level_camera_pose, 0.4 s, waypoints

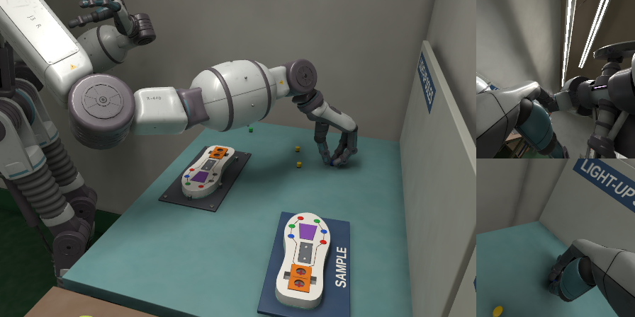R 256 502 929, 2 100 -1, 100 -2 -4, 1, tips 21 47 153, 34 68 155, 9 69 154. L -437 180 1163, -78 -1 -63, -52 57 64, 119, tips 21 13 152, 30 -130 154, 6 -130 154. Base. Camera 525, 1 48 88, 100 -1 0
R564626482502600499600498496001t500500500i500500500m500500500 L391545541422499437448557564119t500500500i500500500m500500500 B500500500

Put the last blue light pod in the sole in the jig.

R564624482502600499600498495000t500504499i500497499m499498499
